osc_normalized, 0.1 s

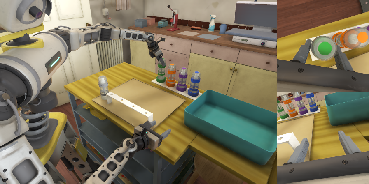R 463 58 61, 71 68 -19, 69 -72 0, 72. L 561 602 147, 46 11 -88, 23 -97 0, 54. Base. Camera 337 -503 603, 4 85 -53, 100 -6 -2

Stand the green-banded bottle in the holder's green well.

[0.000, 0.000, 0.000, 0.000, 0.000, 0.000, -0.30, 0.001, 0.000, -0.025, 0.000, 0.000, 0.000, 0.21, 0.000, 0.000, 0.000]
